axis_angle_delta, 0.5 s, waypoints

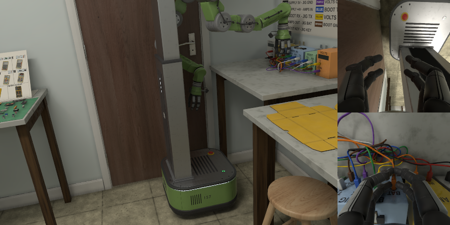R 584 -31 926, -1 0 -100, -3 100 0, 0, tips 18 -4 146, 18 6 147, -18 10 146, -18 -11 146. L 55 192 600, -25 0 -97, 0 -100 0, 50, tips 18 33 146, 18 -33 146, -18 -33 146, -18 33 146. Base. Camera -407 -1714 1305, 14 93 -35, 98 -19 -10

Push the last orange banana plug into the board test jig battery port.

right position: -3.0 -0.7 4.8; rotation: -0.09 -0.58 -0.81 0.5; gripper: 6.2; thumb: 0.0 -3.5 0.0; index: 0.0 3.3 0.0; middle: 0.0 2.8 0.1; ring: 0.0 -2.9 0.1
left position: 0.1 0.0 0.0; rotation: -0.10 -0.98 -0.17 0.3; gripper: 5.0; thumb: 0.0 0.0 0.0; index: 0.0 0.0 0.1; middle: 0.0 0.0 0.1; ring: 0.0 0.0 0.1
base: 0.0 0.0 0.0
